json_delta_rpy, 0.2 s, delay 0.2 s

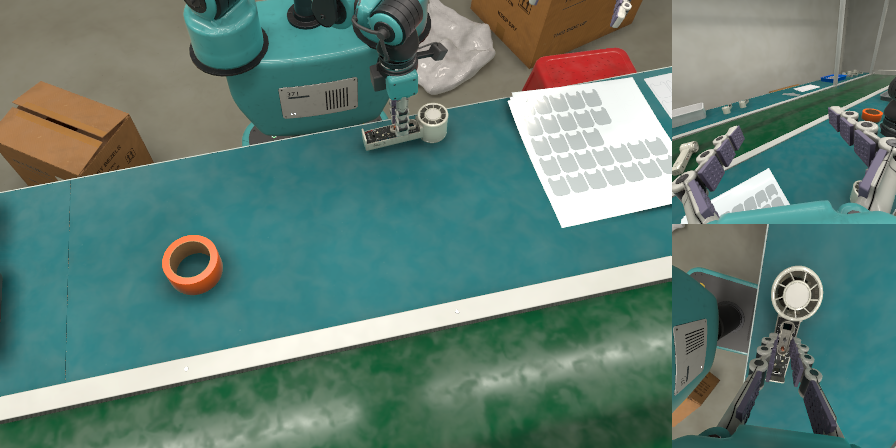R 310 137 807, 0 7 -100, 100 6 0, 19. L 358 390 1067, 88 -48 -7, -47 -88 11, 116. Camera 1051 -67 1714, -51 4 -86, 16 99 -4

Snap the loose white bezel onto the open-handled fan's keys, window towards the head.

{"right": {"grip": 0.29}}
